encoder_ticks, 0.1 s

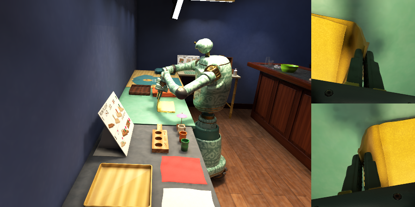R joints 79 33 -79 113 98 -113 24, 482 -116 126, 27 0 -96, -96 2 -27, 6. L joints 68 28 -64 110 99 -129 24, 490 110 127, 25 0 -97, 97 0 25, 4. Torso joints 309. Base. Camera 534 1859 691, -1 -94 -33, -100 0 4
2952,2428,1147,3332,3159,762,2327,6,2818,2371,1320,3300,3178,585,2325,4,309,0,0,2048

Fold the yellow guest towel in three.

2948,2446,1121,3417,3118,748,2401,7,2805,2397,1293,3394,3142,580,2390,0,309,0,0,2048
